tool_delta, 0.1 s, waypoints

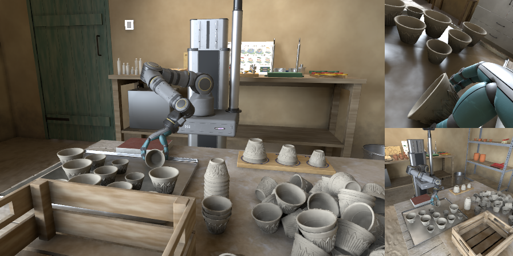R -134 345 908, 0 91 -41, -100 -2 -3, 65, tips 12 0 105, 18 78 105, 3 78 106. Base. Camera 379, 0 25 97, 100 0 0

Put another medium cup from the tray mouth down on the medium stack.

R498496500502550500501t500500500i500500500m500500500 B500499500
